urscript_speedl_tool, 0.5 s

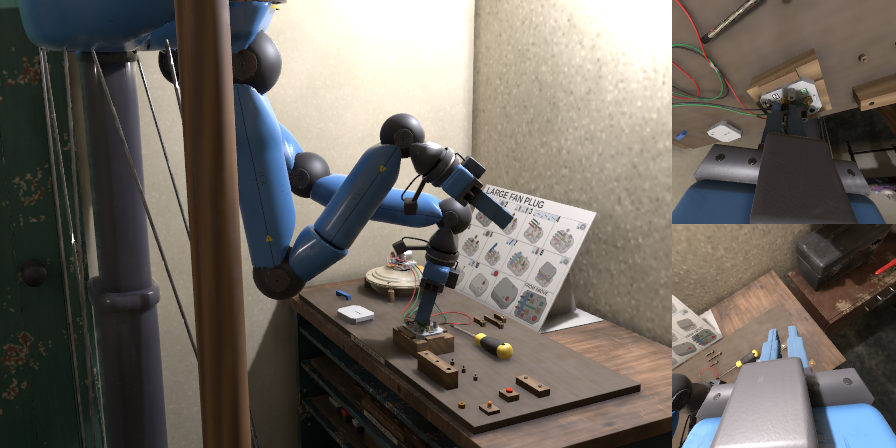R 279 290 1273, 77 64 -1, -1 0 -100, 14. L 174 552 1513, -25 97 6, -23 0 -97, 11. Base. Camera 638, 0 23 97, 100 2 0

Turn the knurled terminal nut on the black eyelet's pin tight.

speedl(in_tool([0.000, 0.000, 0.000, 0.00, 0.00, 0.00]), a=5) # right
rq_move(216) # right
speedl(in_tool([0.007, -0.012, -0.002, 0.55, -0.01, 2.04]), a=5) # left
rq_move(237) # left
set_base([0.000, 0.000, 0.000])
